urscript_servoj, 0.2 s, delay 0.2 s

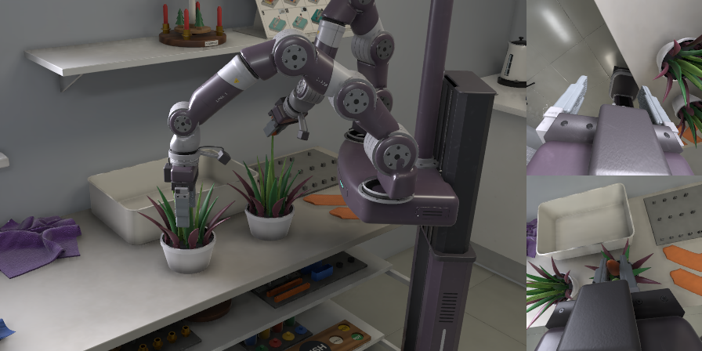R joints -31 2 13 146 -80 46 154, 334 -209 338, 45 -55 -70, -77 -64 0, 21. L joints 6 39 5 86 0 50 -6, 524 238 283, 0 0 -100, 0 -100 0, 94. Torso joints 795. Base. Camera 322 1527 922, 2 -92 -39, -100 -3 2
servoj([-0.5404, 0.0381, 0.2300, 2.5509, -1.3972, 0.7980, 2.6851]) # right
rq_move(197) # right
servoj([0.1042, 0.6788, 0.0791, 1.5025, -0.0015, 0.8804, -0.1033]) # left
rq_move(0) # left
set_torso([0.795])
set_base([0.000, 0.000, 0.0000])

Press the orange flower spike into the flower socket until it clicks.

servoj([-0.5403, 0.1220, 0.4068, 2.4869, -1.6022, 0.7753, 2.9710]) # right
rq_move(255) # right
servoj([0.1045, 0.6755, 0.0815, 1.5045, -0.0009, 0.8802, -0.1040]) # left
set_base([0.000, 0.000, -0.0001])
